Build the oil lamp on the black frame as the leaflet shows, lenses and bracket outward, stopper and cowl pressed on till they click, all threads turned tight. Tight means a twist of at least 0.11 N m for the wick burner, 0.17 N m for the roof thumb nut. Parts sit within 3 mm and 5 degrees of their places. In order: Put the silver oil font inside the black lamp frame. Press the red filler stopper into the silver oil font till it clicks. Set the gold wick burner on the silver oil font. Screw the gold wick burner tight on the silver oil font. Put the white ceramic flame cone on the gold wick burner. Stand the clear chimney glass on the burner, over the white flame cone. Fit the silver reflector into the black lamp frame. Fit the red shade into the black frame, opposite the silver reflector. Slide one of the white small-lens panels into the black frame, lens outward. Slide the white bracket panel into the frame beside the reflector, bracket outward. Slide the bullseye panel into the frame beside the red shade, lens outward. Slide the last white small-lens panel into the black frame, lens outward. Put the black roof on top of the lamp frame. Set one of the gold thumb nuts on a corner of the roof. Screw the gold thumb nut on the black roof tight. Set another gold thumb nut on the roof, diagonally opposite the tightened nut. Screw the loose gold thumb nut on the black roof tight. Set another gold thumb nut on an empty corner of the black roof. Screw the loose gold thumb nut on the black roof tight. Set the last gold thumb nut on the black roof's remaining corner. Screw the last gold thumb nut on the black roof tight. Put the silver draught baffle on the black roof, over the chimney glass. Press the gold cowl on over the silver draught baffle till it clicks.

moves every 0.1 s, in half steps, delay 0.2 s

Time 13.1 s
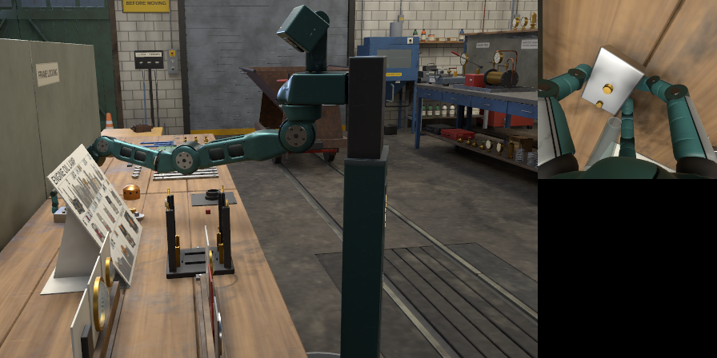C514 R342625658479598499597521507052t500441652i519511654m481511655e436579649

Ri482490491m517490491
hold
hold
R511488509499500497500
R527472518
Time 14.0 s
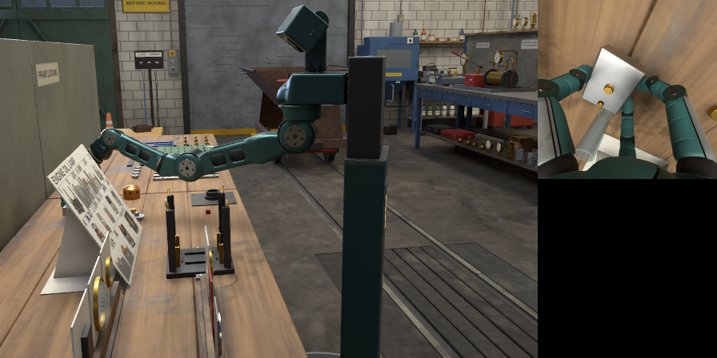C514 R352620664482598499598518507051t500441652i518511655m481511655e440588653

R530494520
hold
hold
hold
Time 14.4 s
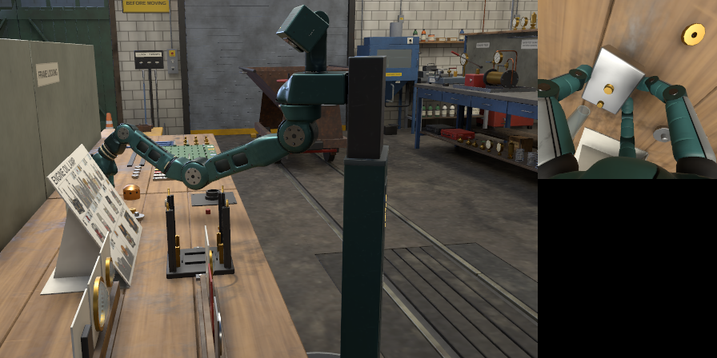C514 R359618669485599499599515507051t500441652i518511655m481511655e442593656

R500508500502500501500
R500518500
R500520500
R498516499
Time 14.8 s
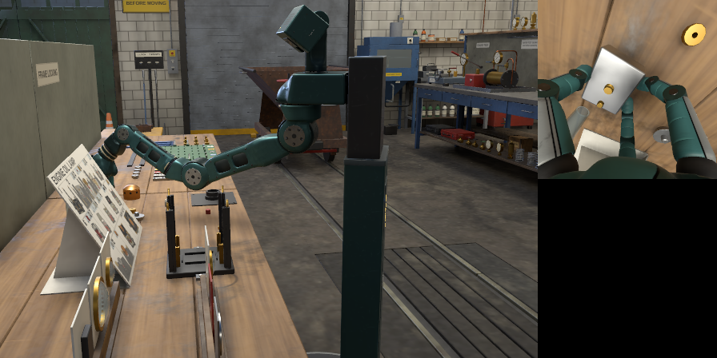C514 R359621669485599500599515507051t500441652i518511655m481511655e443594655

R500514500
R500512500
R500506500
hold
